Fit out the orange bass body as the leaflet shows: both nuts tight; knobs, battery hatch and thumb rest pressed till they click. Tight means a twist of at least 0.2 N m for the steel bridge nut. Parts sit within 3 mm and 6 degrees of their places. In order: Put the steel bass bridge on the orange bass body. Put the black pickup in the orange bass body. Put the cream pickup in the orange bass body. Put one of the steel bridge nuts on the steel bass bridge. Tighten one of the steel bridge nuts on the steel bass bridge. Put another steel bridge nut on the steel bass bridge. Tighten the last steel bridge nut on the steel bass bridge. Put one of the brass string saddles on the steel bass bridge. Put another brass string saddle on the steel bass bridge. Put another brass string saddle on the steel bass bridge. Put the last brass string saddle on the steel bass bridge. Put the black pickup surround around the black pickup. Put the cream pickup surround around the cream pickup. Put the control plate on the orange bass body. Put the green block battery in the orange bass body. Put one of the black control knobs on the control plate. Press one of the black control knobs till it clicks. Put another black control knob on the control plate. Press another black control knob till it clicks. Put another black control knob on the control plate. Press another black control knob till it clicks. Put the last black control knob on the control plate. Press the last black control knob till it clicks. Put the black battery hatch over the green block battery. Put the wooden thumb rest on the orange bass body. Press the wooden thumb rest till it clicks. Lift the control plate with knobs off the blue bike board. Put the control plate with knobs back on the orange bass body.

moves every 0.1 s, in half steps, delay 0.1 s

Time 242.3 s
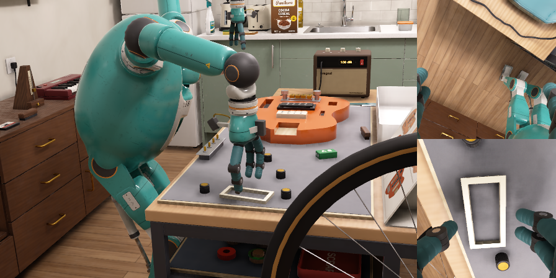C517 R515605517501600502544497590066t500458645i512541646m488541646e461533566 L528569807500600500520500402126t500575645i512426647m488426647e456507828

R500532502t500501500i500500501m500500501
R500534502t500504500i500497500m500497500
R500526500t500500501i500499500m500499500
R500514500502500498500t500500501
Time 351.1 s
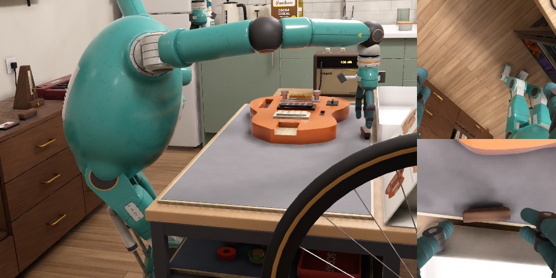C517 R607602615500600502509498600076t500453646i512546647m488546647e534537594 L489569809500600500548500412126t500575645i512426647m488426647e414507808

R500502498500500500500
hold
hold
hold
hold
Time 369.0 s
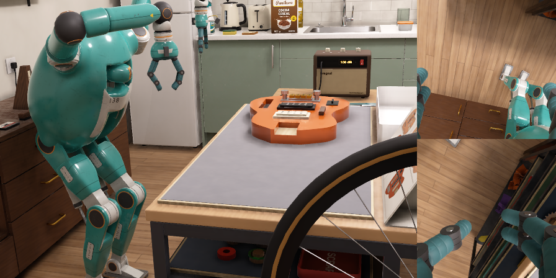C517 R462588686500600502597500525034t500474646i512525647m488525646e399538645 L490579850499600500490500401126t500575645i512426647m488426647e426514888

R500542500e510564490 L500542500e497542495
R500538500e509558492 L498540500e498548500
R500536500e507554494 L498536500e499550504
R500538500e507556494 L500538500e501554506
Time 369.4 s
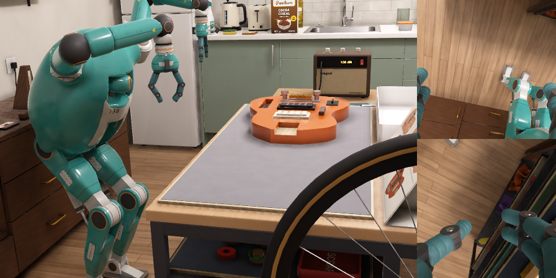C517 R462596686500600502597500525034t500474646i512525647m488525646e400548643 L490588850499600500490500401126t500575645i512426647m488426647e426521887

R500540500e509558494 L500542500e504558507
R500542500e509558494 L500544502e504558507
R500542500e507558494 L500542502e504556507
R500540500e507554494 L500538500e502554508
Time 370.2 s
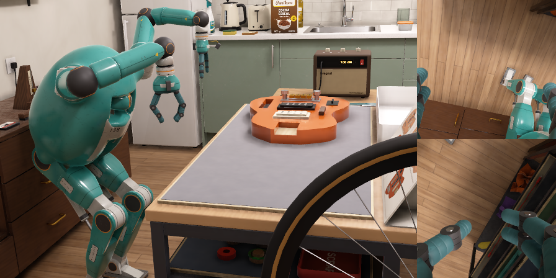C517 R462615686500600502597500525034t500474646i512525647m488525646e404575640 L490606850499600500490500401126t500575645i512426647m488426647e427547891

R502542500e509558496 L500542500e504560507
R500542500e509558496 L500542500e504562507
R500542500500500498500e509560494 L500542500e504568509
R500540500e511562496 L498540500e504570509
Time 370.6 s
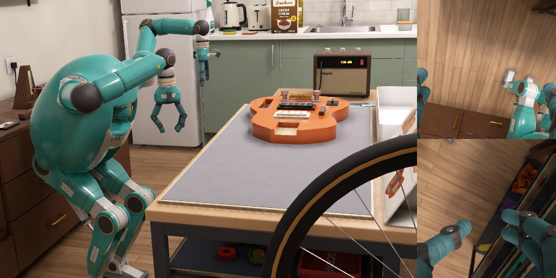C517 R462624686500600502597499525034t500474646i512525647m488525646e406587639 L490616850499600500490500401126t500575645i512426647m488426647e428561892

R500532500e516558497 L498532500500500500500e504568507
R498520500e514544499 L500522500e504550507
Re510526500 L500510500500500498500e501526504
hold
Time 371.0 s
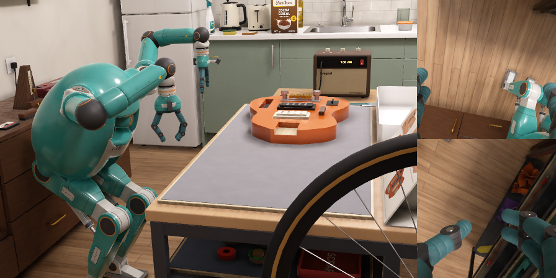C517 R462629686501600502597499525034t500474646i512525647m488525646e408597639 L490621850500600500490500401126t500575645i512426647m488426647e429572893

hold
R500504500498500500500
hold
hold
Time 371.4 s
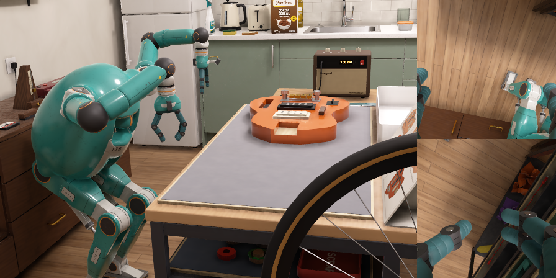C517 R462629686501600501597499526034t500474646i512525647m488525646e409597639 L489621850500600500490500401126t500575645i512426647m488426647e428572893

R500500500
hold
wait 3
R510510510512502498500t500502500i500498500m500499500e493502497
R521518522523504495500t500503499i500497499m500498500e487502495
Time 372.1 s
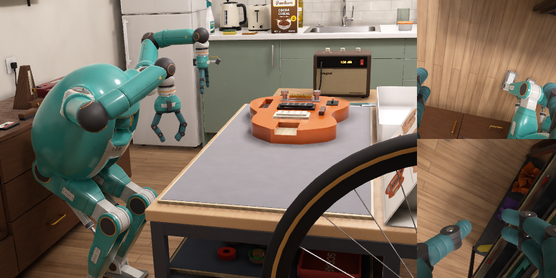C517 R463630687501600504597497525033t500474646i512525647m488525646e408597638 L489621850500600500490500401126t500575645i512426647m488426647e428572893

R527524531531506491500t500507498i500494498m500495499e484512493
R532528536537508490500t500502500i500498500m500499500e484522493
R537530541545512491500t500499501i500501501e484542493
R544530544549516490500i500502501e484554493
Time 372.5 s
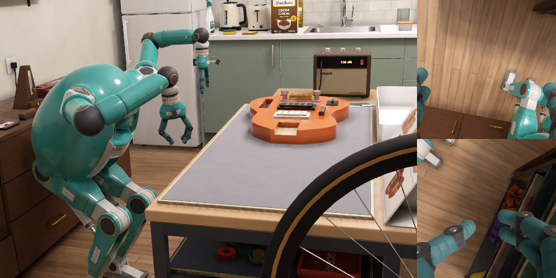C517 R469635695509595530598486516027t500478645i512522646m488522646e405602637 L490621850500600500490500401126t500575645i512426647m488426647e428571893

R547528547552520487500
R550526545556524486500
R551522540559528488500
R554522536557534488500
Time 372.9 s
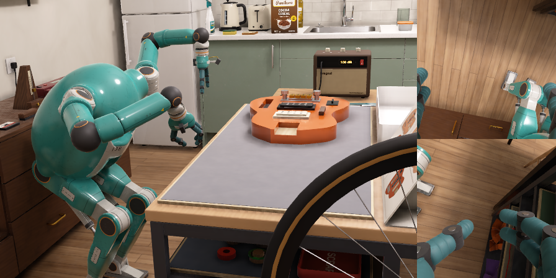C517 R479640705522578559597476495029t500476646i512523647m488523646e402611636 L490622850500600500490500401126t500575645i512426647m488426647e428571893

R556518531557538488500
R556518523554540487500
R554518513550544487500
R550516506547546490500
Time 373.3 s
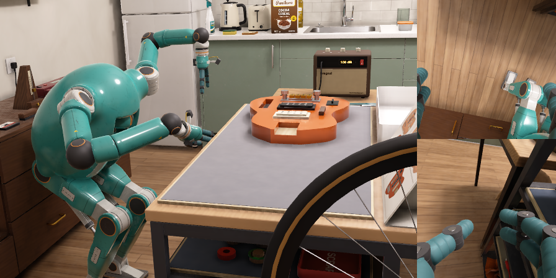C517 R492644711547547575588478458029t500476646i512523647m488523646e397626637 L490622850500600500490500401126t500575645i512426647m488426647e428571893

R546516496543546491500
R543518491537544490500e481530506
R531514491527534492500
R520510490519526494500
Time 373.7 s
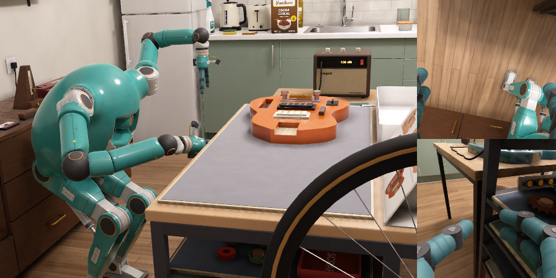C517 R502647710574521564567491426029t500476646i512523647m488523646e392636639 L490622850500600500490500401126t500575645i512426647m488426647e428572893

R514508491514522497500e498500500
R513508493514518497500
R515510493516520497500
R516512487514522497500
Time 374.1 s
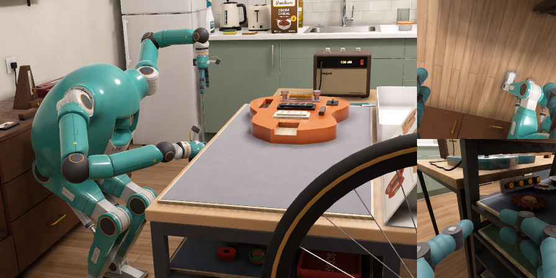C517 R505649708583512554555498416029t500476646i512523647m488523646e390643642 L490622850500600500490500401126t500575645i512426647m488426647e428571893

hold
R503502495502506498500
hold
hold
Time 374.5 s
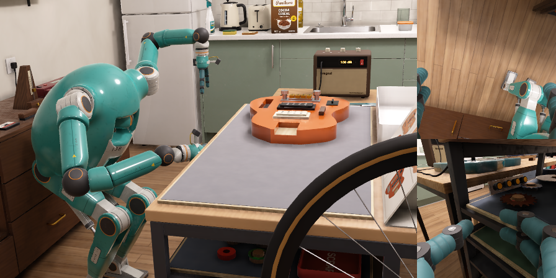C517 R507649706587509549549500413029t500476646i512523647m488523646e388652647 L490622850500600500490500401126t500575645i512426647m488426647e428571893

R511492506502492498500
R523486512503486495500
R527484513505486495500
R521488504505490495500e558372463
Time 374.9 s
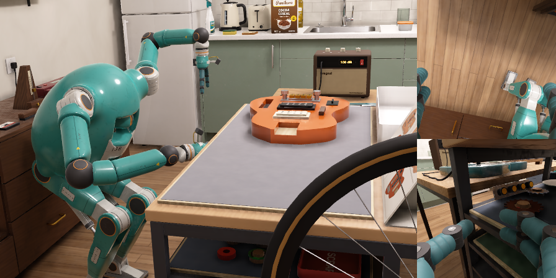C517 R510647709583506556556501417029t500476646i512523647m488523646e397636641 L490622850500600500490500401126t500575645i512426647m488426647e428571893

R518488490503494495500e543402481
R516490497504492497500e536434495
R521486502505488495500
R532482508507484492500
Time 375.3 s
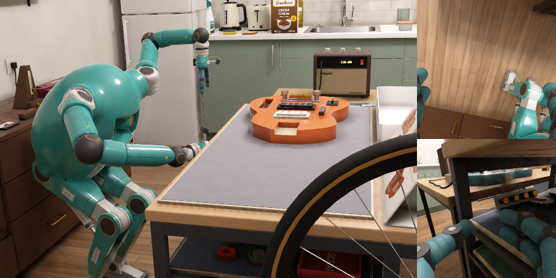C517 R514644708579500561561501421029t500476646i512523647m488523646e406620638 L489621850500600500490500401126t500575645i512426647m488426647e428571893

R539478510506480491500
R535480511507480492500
R524486509505486495500
R511494504
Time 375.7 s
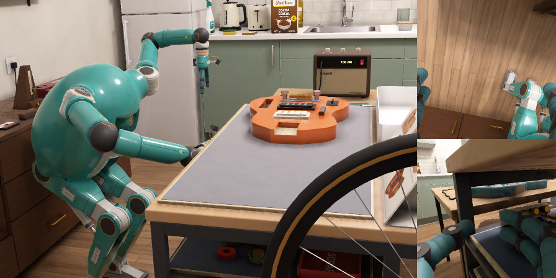C517 R521640711570493571571500430029t500476646i512523647m488523646e416613642 L490622850500600500490500401126t500575645i512426647m488426647e428572893

R502498502
R500498500500500500500
R500500500
hold
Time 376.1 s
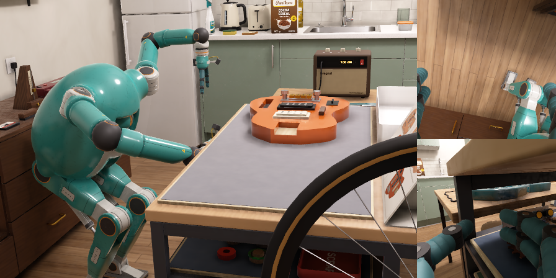C517 R522639711570493571571500430029t500476646i512523647m488523646e417613643 L490622850500600500490500401126t500575645i512426647m488426647e428572893

R504502501498504498500t500493500i500506500m500507500
R513506503491510496500i500507500
R520512506484516493500
R522514506482518492500
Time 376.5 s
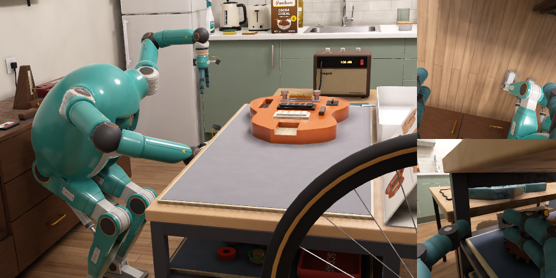C517 R524641711574495567567494426041t500470646i512529647m488529646e417616643 L490622850500600500490500401126t500575645i512426647m488426647e428572893

R522514506482520492500
R522512506482520492500
R525512511482518492500
R534512515482518492500
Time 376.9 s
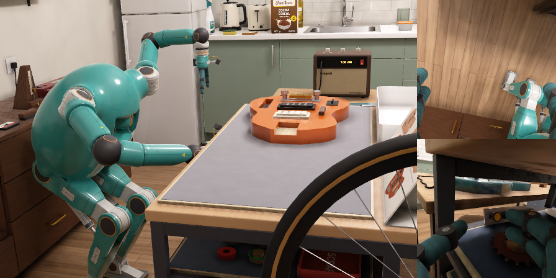C517 R529643713583498556555479419043t500469646i512530647m488530646e416630646 L489622850500600500490500401126t500575645i512426647m488426647e428572893

R540512516484516493500
R540508514491510498500
R540504516
R539502520
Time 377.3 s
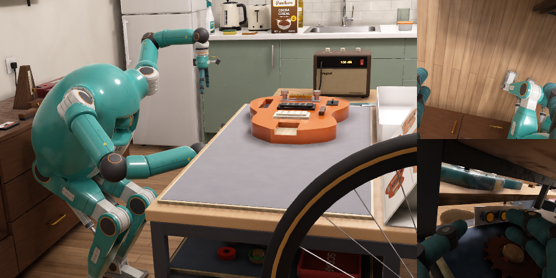C517 R538645716587500550548472417043t500469646i512530647m488530646e419643655 L490622850500600500490500401126t500575645i512426647m488426647e428572893

R533504520
R523504514
R516504509
hold
